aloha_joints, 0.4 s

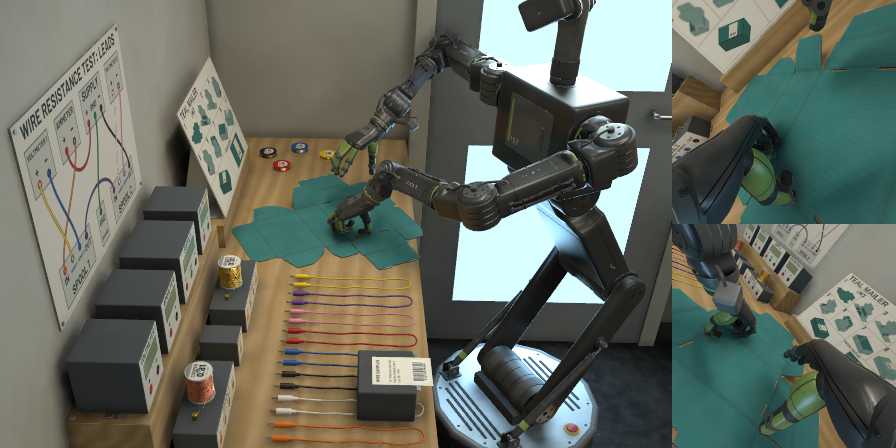R joints 85 99 -106 132 38 -30 49, 395 -343 99, 26 6 -96, 94 21 27, 96, tips 16 -12 123, 21 103 125, 4 106 125, -12 107 122, -28 102 104. L joints 70 -8 -94 70 40 -61 60, 481 -194 -3, 0 1 -100, -86 51 0, 25, tips 15 -19 106, 17 -75 106, 6 -44 73, -9 -41 65, -21 -39 58. Torso joints 447. Base. Camera 1180 1302 1051, -34 -78 -53, -92 40 0
[1.216, -0.145, -1.632, 1.216, 0.695, -1.065, 1.039, 0.26, 0.015, -0.019, 0.106, 0.017, -0.075, 0.106, 0.006, -0.044, 0.073, -0.009, -0.041, 0.065, -0.021, -0.039, 0.058, 1.491, 1.723, -1.849, 2.307, 0.670, -0.524, 0.848, 1.00, 0.016, -0.012, 0.123, 0.021, 0.103, 0.125, 0.004, 0.106, 0.125, -0.012, 0.107, 0.122, -0.028, 0.102, 0.104, 0.447, 0.000, 0.000, 0.000]

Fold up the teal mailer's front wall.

[1.192, -0.148, -1.651, 1.193, 0.676, -1.040, 1.045, 0.29, 0.016, -0.018, 0.107, 0.016, -0.076, 0.107, 0.006, -0.044, 0.073, -0.010, -0.041, 0.064, -0.022, -0.039, 0.058, 1.490, 1.720, -1.847, 2.302, 0.676, -0.523, 0.843, 0.76, 0.016, -0.012, 0.124, 0.016, 0.106, 0.124, 0.006, 0.045, 0.083, -0.011, 0.041, 0.082, -0.021, 0.045, 0.088, 0.446, 0.000, 0.000, 0.000]
